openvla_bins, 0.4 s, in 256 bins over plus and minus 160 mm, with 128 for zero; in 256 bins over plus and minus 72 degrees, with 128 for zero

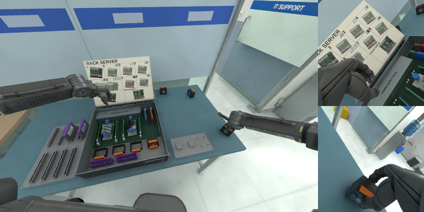R 445 141 672, 0 69 72, 84 -39 37, 31, tips 12 16 105, 21 60 105, 8 61 105, -8 28 56, -17 33 47. L -289 -25 602, 0 69 72, -8 72 -69, 18, tips 13 -24 104, 20 -54 105, 6 -55 105, -8 -34 56, -18 -33 50. Base. Camera 632, 0 -69 -72

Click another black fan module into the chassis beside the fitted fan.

93 95 84 128 122 122 52 128 128 128 128 128 128 128 128 128 128 128 128 128 128 128 128 128 128 128 128 128 56 128 128 128 128 128 128 128 128 128 128 128 128 128 128 128 128 128 128
